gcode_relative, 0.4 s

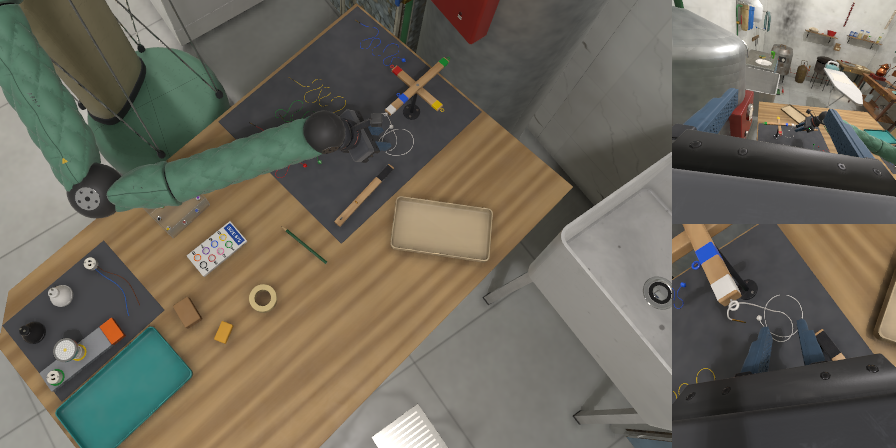R 919 -194 74, 50 47 -73, 68 -73 0, 33. L 621 246 582, 81 -57 -11, -58 -82 -3, 110. Camera 1028 -788 1305, -11 28 -95, 95 33 -1

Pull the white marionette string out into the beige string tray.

T1 G91 G1 X9.6 Y11.8 Z-11.6
T2 G91 G1 X-0.5 Y0.0 Z0.2
